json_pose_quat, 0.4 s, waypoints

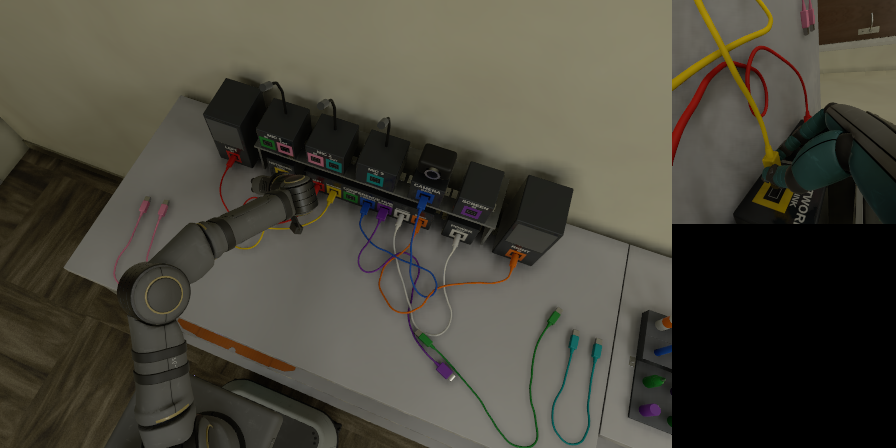R 615 114 38, 57 5 -82, -14 99 -4, 2, tips 13 28 105, 13 49 106, 6 38 52. Base. Camera 164 -233 1000, 39 17 -91, 37 -93 -1
{"arm": {"position": [0.615, 0.114, 0.038], "rotation": [0.297, -0.075, 0.952, 0.003], "gripper": 0.002, "thumb": [0.013, 0.028, 0.105], "index": [0.013, 0.049, 0.106], "middle": [0.006, 0.038, 0.052]}, "base": [0.000, 0.000, 0.000]}

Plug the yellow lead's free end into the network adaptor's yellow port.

{"arm": {"position": [0.617, 0.114, 0.038], "rotation": [0.300, -0.109, 0.948, 0.005], "gripper": 0.000, "thumb": [0.015, 0.045, 0.099], "index": [0.016, 0.031, 0.099]}}
